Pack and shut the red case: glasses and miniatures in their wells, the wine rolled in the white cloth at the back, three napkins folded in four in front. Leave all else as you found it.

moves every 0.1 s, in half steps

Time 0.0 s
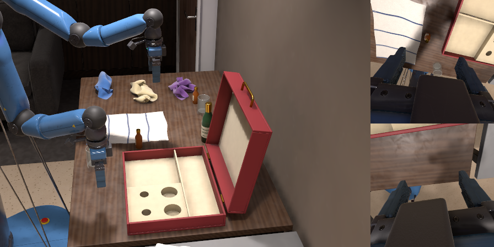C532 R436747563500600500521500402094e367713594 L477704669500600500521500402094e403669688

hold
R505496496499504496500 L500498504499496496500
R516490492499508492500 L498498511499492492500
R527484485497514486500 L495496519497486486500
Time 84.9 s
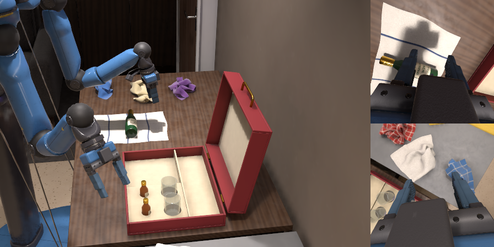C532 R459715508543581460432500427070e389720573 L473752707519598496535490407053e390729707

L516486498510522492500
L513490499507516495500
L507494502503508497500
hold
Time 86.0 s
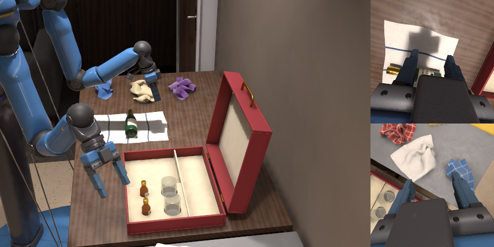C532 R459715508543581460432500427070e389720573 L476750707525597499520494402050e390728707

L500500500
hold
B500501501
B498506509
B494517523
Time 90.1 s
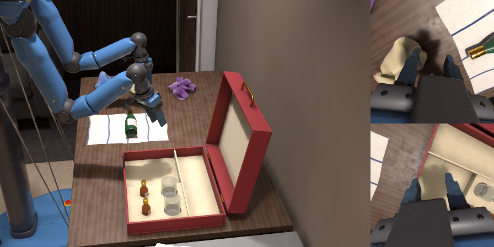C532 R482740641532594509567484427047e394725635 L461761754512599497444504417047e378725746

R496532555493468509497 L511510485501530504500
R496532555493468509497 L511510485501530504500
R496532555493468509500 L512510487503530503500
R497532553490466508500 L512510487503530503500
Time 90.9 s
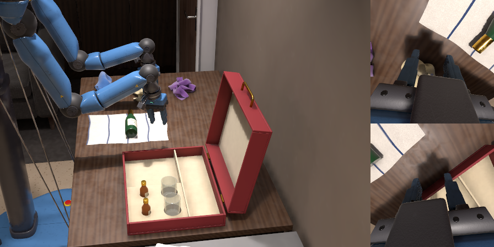C532 R481755665513599508595489471044e398723642 L466766748504600497413502452047e385723744

R497532553493468509500 L511510485503530503500
R497530553493466509500 L512510487503530503497
R496532551491466510500 L512512487503530503497
R496534551491468510500 L514514486503530503500
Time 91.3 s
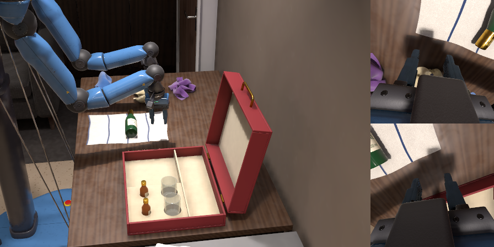C532 R480763676504600504600496497044e403720648 L469768745501600499404501473047e388721743

R497540548492470507500 L516520485503528503500
R501548542494474507500 L515530483501524502500
R503558535497484503500 L514542480500514500500
R505564530 L515548479
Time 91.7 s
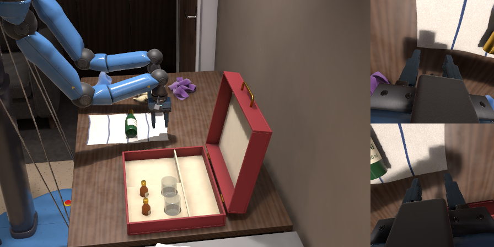C532 R480775685500600500599500513044e407717653 L472776741500600500401500488044e392719742

R504556522 L512542482
R503540514 L510532487500500500500
R502520506 L506516493
hold
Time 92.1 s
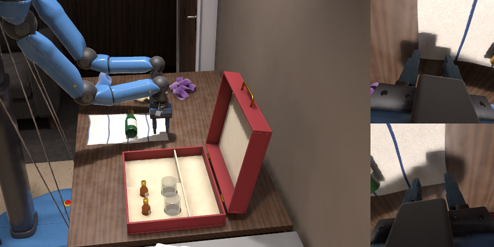C532 R481782688500600500599500513044e409716655 L474782738499600500401499488044e395718740

hold
hold
L498500501
hold
hold
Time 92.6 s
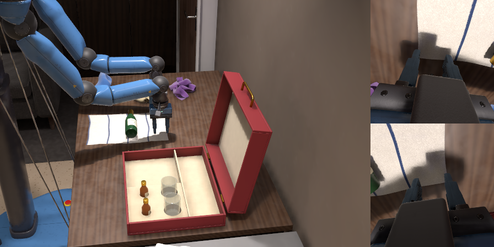C532 R481782688500600500599500513044e408716655 L474782739500600500401500487044e394718741

L499500503
hold
hold
hold
R500504500 L499504498
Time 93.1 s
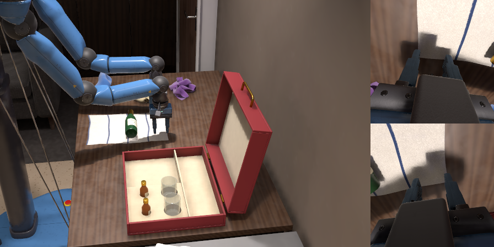C532 R481782688500600500599500513044e408716655 L474782739500600500401500487044e394718741

R499510498 L497508499
R499514498 L497512499
R499516498 L497516499
R499516498 L497518497
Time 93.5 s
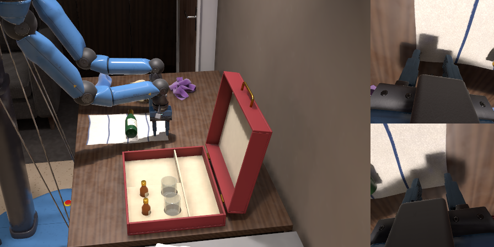C532 R481785687500600500599500513044e409716655 L474785739500600500401500487044e394718741

R497516499 L495518498
R497518499 L497516499
R499518498 L500516500
R500514500 L500512500
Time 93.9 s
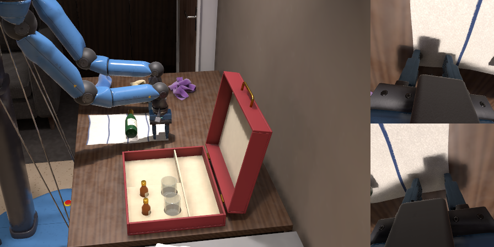C532 R481789687500600500599500512044e409716655 L473789738500600500401500487044e394718740

R500508500 L500508500
R500508500 L498508501
hold
hold
R497506499501500502495 L496506500501500502495
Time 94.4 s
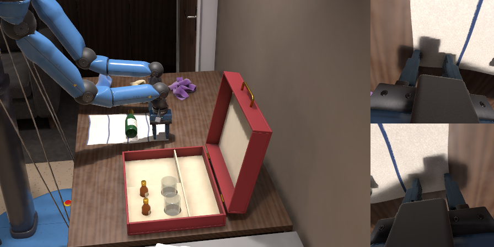C532 R481789687500600500599500512044e409715655 L473789738500600500401500487044e394718740

R496506500500500500490 L496506500500500500490
R494506500500500500490 L494506500500500500490
R491506499500500500490 L491506499501500502490
R493506498500500500497
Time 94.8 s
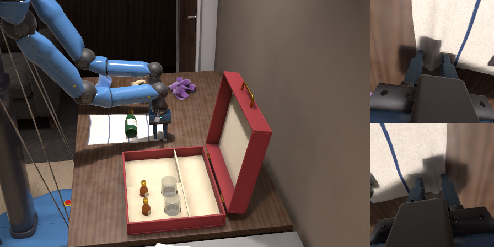C532 R480789687501600500599499512033e408716655 L472789738500600501401500487034e393719740

R493506498501500502492 L494506500498500501490
L494506500498500501490
R495506498500500500496 L494506500501500502490
R493506498 L494506500
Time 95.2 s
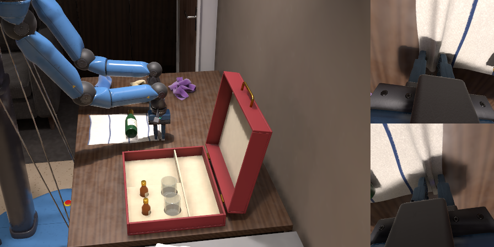C532 R479789687500600500599500513021e407717654 L471789738500600500401500487024e392719740

R493506498500500500496 L491506499500500500492
R493506498 L491506499
R493506498501500502495 L493506498501500502490
R493506498 L494506500
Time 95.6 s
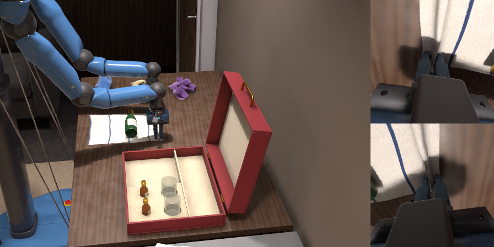C532 R478789687500600501599500513012e406717654 L470789738500600501401500487012e391720740

R493506498500500500497 L494506500498502501497
R493506498 L494506500
R493506498499500503497 L494506500501500502497
R493506498 L491506499
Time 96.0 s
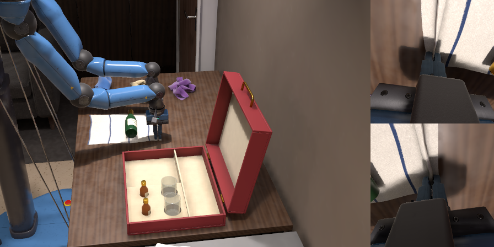C532 R477789687500600500599500513008e406718654 L469789738500600500401500488003e390721740

R493506498 L494506500501500502495
R491506499 L494506500
R491506499 L491506499
R493506498
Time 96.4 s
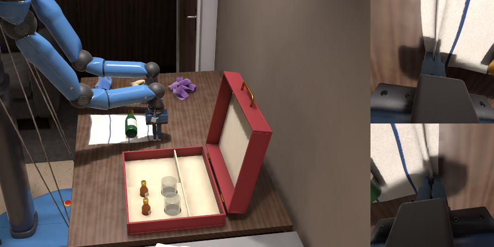C532 R476789687500600500599500513008e405718653 L469789738500600501401500488002e389721740

hold
hold
hold
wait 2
R495500498 L496500501
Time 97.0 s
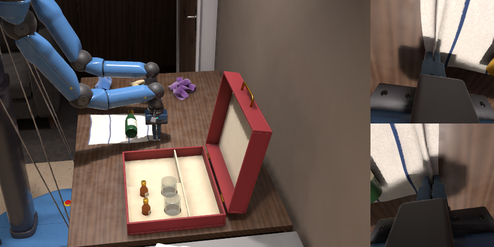C532 R476789687500600500599500513008e405718653 L468789738500600500401500488002e389721740

R495494498 L496494500
R496484500 L496484500
R496476500 L496476500
R494472500 L494474500
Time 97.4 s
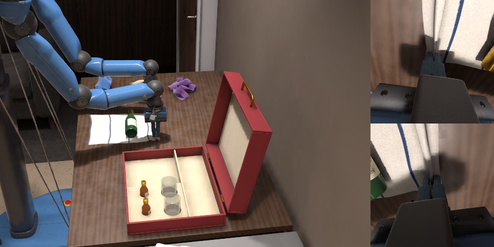C532 R475785686500600500599500513008e403719653 L467786738500600501401500488002e388722740

R495474498 L494476500
R496482500 L496482500
R497488499 L497488499
L500494500
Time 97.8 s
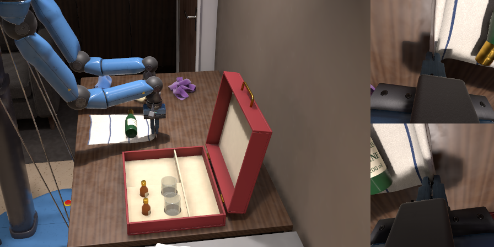C532 R474782686500600500599500513008e402720652 L466782738500600501401500488002e387722740

R500498500
hold
hold
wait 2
R495492498501500497500 L495492498499500498500
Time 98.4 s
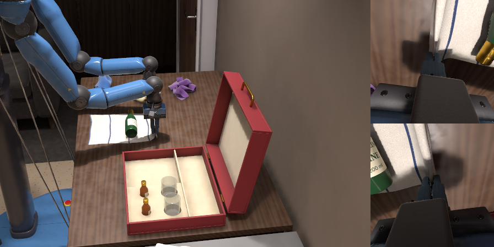C532 R474781686500600500599500513008e402720652 L466782738500600500401500488002e387722740

R489484498500500496500 L490484497500500496500
R481478496500500494500 L484476498500500494500
R477474496502500493500 L480470497502500493500
R475472497502500493500 L478470498502500493500
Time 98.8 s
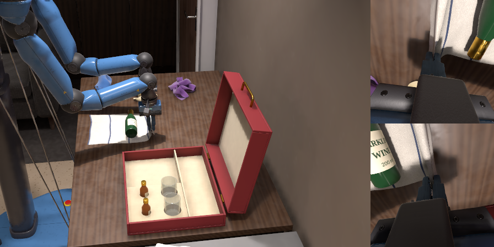C532 R471777686504600501599496513008e397723650 L464777737504600501401504488002e381724740

R477472496502500493500 L480472497501500491500
R476474494500500489500 L478474498501500487500
R474478495502500484500 L475478497502500484500
R471482496504500481500 L473482496502500482500
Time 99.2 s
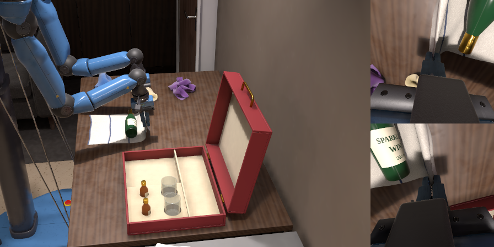C532 R465771685515599503598485512008e388726647 L458771736515599502402515488002e372727740

R471482496501500480500 L471484496503500480500
R471486496501502480500 L469486497503500480500
R469490497504502481500 L471490496502500482500
R469494497504500481500 L471494496502500482500
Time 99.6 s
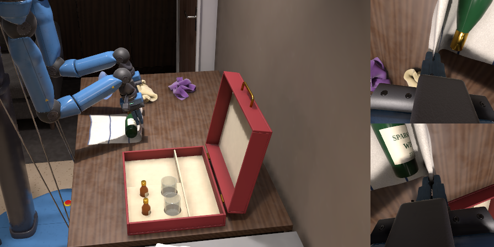C532 R458768684529596504595471511008e376729641 L451768735529595504405530488002e358729741

R471496496501500480500 L473498496504500481500
R473500496501500480500 L473500497503500480500
R475504497503500480500 L475504497503500480500
R475506497503500480500 L475506497501500480500
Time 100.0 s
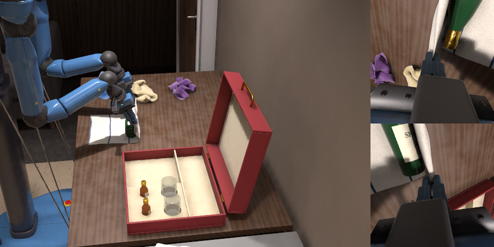C532 R452768683543590505589456511008e364730635 L445768735543590506411544489002e344730743

R475506497504500481500 L475508497501500480500
R478508498504498481500 L478508498504500481500
R478512498503500480500 L480510497504500481500
R477516496501500480500 L477514496501500480500
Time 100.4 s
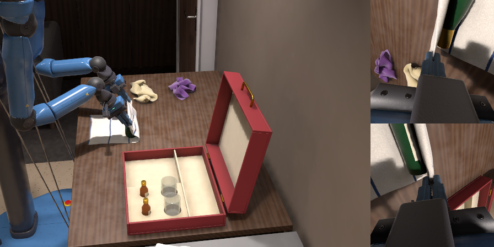C532 R447770682556582507582443510008e355729627 L440771734556583507418556490002e331728745

R475516497502500482500 L475516497502500482500
R480512497503500486500 L480514499503500486500
R487510499503500490500 L487510499501500491500
L493504498500500496500
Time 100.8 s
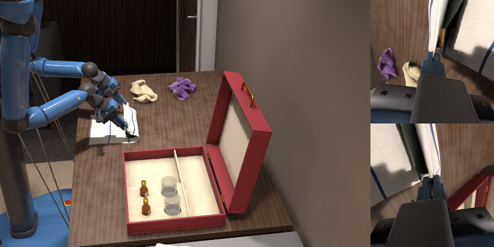C532 R443773682564577508576436509008e350727620 L436773734563577508423564490002e322725749

R498502501
hold
hold
R496500500499500498500 L496500500499500498500
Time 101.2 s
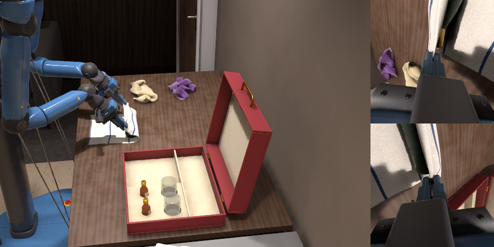C532 R443773682564577508576436509008e350727620 L436773734563577508424564491002e322725749

R490500497 L489502500500500496500
R484502498500500496500 L485502499500500496500
R480502497502500495500 L480502497500500496500
R480504497500500496500 L480502497500500494500
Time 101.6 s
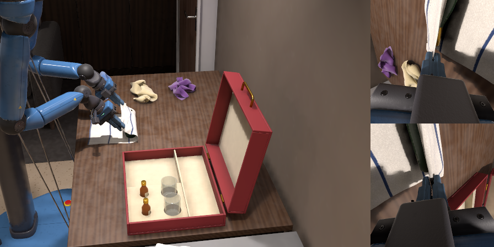C532 R439774681566574509574433509008e348726616 L433774733566575508426567491002e318724751

R480504497500500494500 L480504497502500493500
R480506497 L480504497
R482506498500500496500 L480508499500500496500
R482508498500500496500 L484508498500500496500
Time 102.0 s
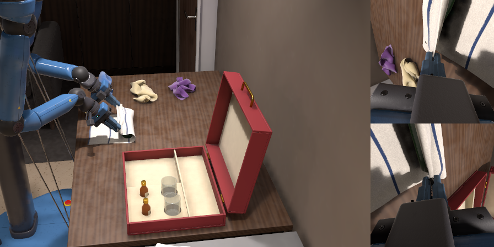C532 R435775681569572509571430509008e348725612 L428775733569572509429570491002e314721755

R484510498500500496500 L484510498500500496500
R491514499 L491514499
R497518499 L498518501
R502516499 L502516499
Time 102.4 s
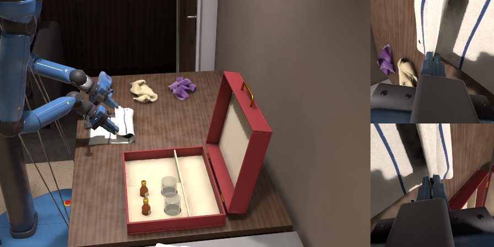C532 R433778681570571509570429508008e348725610 L427778732570571509430571491002e313721757

R502512499 L502512499
R500506500 L500506500
hold
hold
hold
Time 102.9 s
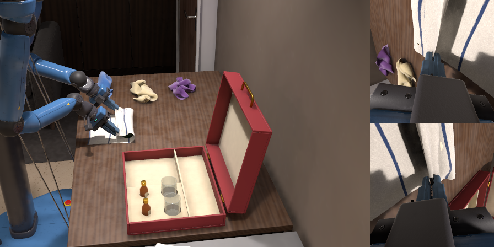C532 R434779681570571509570429509008e348725610 L427780732570571509430571491002e313721756

hold
hold
L502498499
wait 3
R500500500500500500506 L500500500500500500510
L500500500500500500508
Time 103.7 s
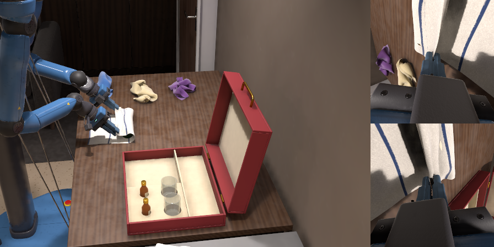C532 R434779681570571509570429509008e348725610 L427779732570571509430571491002e314721756

hold
hold
hold
hold
